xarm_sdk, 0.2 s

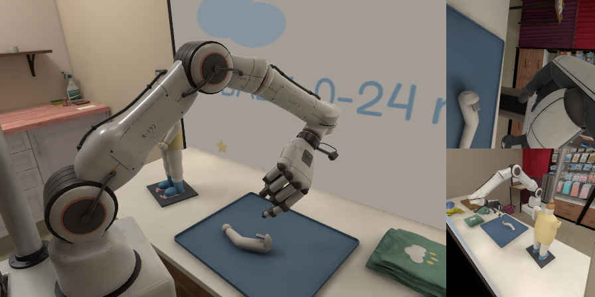R 506 -20 167, -56 46 -69, -58 -81 -8, 44, tips 21 21 176, 21 111 178, 9 62 105, -14 57 94, -30 55 84. Base. Camera 40 -557 618, 49 79 -37, 84 -55 -6
arm.set_servo_cartesian([506.4, -20.3, 166.6, -173.7, 46.0, -31.1])
arm.set_gripper_position(276)
arm.move_thumb(21.1, 21.0, 176.5)
arm.move_index(21.5, 111.0, 178.5)
arm.move_middle(8.8, 62.1, 105.2)
arm.move_ring(-14.0, 57.3, 93.6)
arm.move_little(-30.3, 55.2, 84.2)
base.move(0.0, 0.0, 0.0)

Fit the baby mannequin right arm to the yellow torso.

arm.set_servo_cartesian([508.5, -45.0, 132.4, -172.5, 47.6, -38.7])
arm.set_gripper_position(273)
arm.move_thumb(21.5, 20.5, 176.5)
arm.move_middle(8.8, 62.1, 105.3)
arm.move_ring(-14.1, 57.1, 93.7)
arm.move_little(-30.0, 55.2, 83.9)
base.move(-0.2, -0.1, 0.0)
